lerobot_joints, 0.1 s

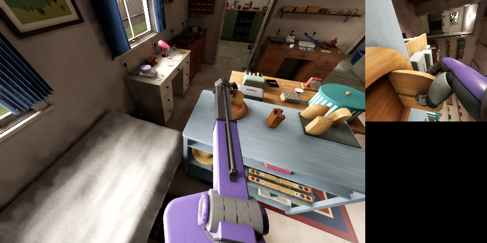R joints 21 88 282 -50 -53 12, 815 -442 104, -25 -63 -73, 89 -46 9, 49, tips 15 14 122, 21 76 123, 4 79 123, -13 77 120, -28 74 108. Torso joints 626. Base. Head -12 49. Camera 30 149 755, 65 -13 -75, -20 -98 0
{"j1.pos": 20.8, "j2.pos": 88.1, "j3.pos": 282.3, "j4.pos": -50.3, "j5.pos": -52.8, "j6.pos": 12.0, "grip.pos": 52, "thumb_x.pos": 14.9, "thumb_y.pos": 13.6, "thumb_z.pos": 122.0, "index_x.pos": 20.5, "index_y.pos": 76.2, "index_z.pos": 123.3, "middle_x.pos": 3.9, "middle_y.pos": 78.7, "middle_z.pos": 123.2, "ring_x.pos": -12.5, "ring_y.pos": 76.8, "ring_z.pos": 119.6, "little_x.pos": -27.9, "little_y.pos": 73.7, "little_z.pos": 107.7, "t1.pos": 626.4, "forward.pos": 0.0, "left.pos": 0.0, "turn_left.pos": 0.0, "pan.pos": -11.5, "tilt.pos": 48.6}

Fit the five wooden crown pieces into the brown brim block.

{"j1.pos": 20.7, "j2.pos": 88.1, "j3.pos": 282.4, "j4.pos": -50.3, "j5.pos": -52.8, "j6.pos": 12.0, "grip.pos": 64, "thumb_x.pos": 14.9, "thumb_y.pos": 8.8, "thumb_z.pos": 122.2, "index_x.pos": 20.5, "index_y.pos": 83.4, "index_z.pos": 123.3, "middle_x.pos": 3.9, "middle_y.pos": 84.5, "middle_z.pos": 123.2, "ring_x.pos": -12.5, "ring_y.pos": 82.9, "ring_z.pos": 119.5, "little_x.pos": -27.9, "little_y.pos": 83.3, "little_z.pos": 106.2, "t1.pos": 626.4, "forward.pos": 0.1, "left.pos": 0.1, "turn_left.pos": 0.0, "pan.pos": -11.5, "tilt.pos": 48.6}
